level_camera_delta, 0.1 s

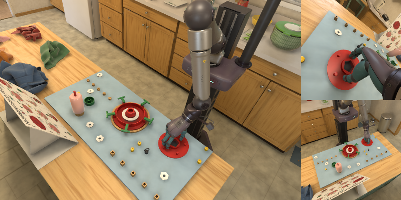R 183 807 538, 0 100 0, -86 0 -51, 70, tips 15 4 125, 24 89 126, 6 89 125, -10 40 66, -22 39 59. Base. Camera 843, 6 71 71, 100 -9 0

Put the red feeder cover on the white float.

R500505501500500500501t500500500i500500500m500500500r500499500l500500500
